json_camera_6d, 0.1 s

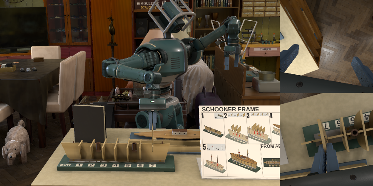R 54 144 1453, 0 100 -9, -100 0 6, 4. L 523 -152 1966, 2 97 25, 64 -20 74, 110. Base. Camera 667, -2 -97 -25
{"right": {"position": [0.054, 0.144, 1.453], "rotation": [-0.055, -0.093, -0.994, -0.998, 0.001, 0.055], "gripper": 0.004}, "left": {"position": [0.523, -0.152, 1.966], "rotation": [-0.765, -0.147, 0.627, 0.644, -0.199, 0.739], "gripper": 0.110}, "base": [0.000, 0.000, 0.000]}

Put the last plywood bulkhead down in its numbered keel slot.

{"right": {"position": [0.053, 0.154, 1.454], "rotation": [-0.058, -0.094, -0.994, -0.998, 0.000, 0.058], "gripper": 0.000}, "left": {"position": [0.523, -0.152, 1.966], "rotation": [-0.765, -0.148, 0.627, 0.644, -0.199, 0.739], "gripper": 0.110}, "base": [0.000, 0.000, 0.000]}
